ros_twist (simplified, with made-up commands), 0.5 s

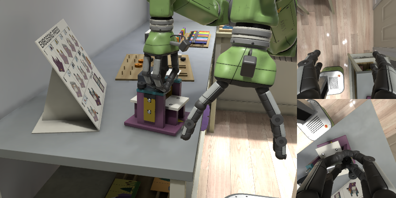R 426 302 936, 0 0 -100, 53 85 0, 0, tips 19 -2 144, 18 4 145, -18 2 145, -18 -4 147. L 246 629 969, 8 23 -97, 100 -7 7, 126, tips 18 74 147, 18 -74 147, -18 -74 147, -18 74 147. Base. Camera 276 1134 1229, 20 -91 -36, -98 -22 0

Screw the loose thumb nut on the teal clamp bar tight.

right_twist: {linear: {x: 0.000, y: 0.000, z: 0.000}, angular: {x: 0.00, y: 0.00, z: -1.63}}
right_gripper: {position: 0.000}
right_thumb: {thumb_x: 0.000, thumb_y: 0.000, thumb_z: 0.000}
right_index: {index_x: 0.000, index_y: 0.000, index_z: 0.000}
right_middle: {middle_x: 0.000, middle_y: 0.000, middle_z: 0.000}
right_ring: {ring_x: 0.000, ring_y: 0.000, ring_z: 0.000}
left_twist: {linear: {x: 0.000, y: 0.000, z: 0.000}, angular: {x: 0.00, y: 0.00, z: 0.00}}
left_gripper: {position: 0.126}
left_thumb: {thumb_x: 0.000, thumb_y: 0.000, thumb_z: 0.000}
left_index: {index_x: 0.000, index_y: 0.000, index_z: 0.000}
left_middle: {middle_x: 0.000, middle_y: 0.000, middle_z: 0.000}
left_ring: {ring_x: 0.000, ring_y: 0.000, ring_z: 0.000}
cmd_vel: {linear: {x: 0.000, y: 0.000}, angular: {z: 0.000}}
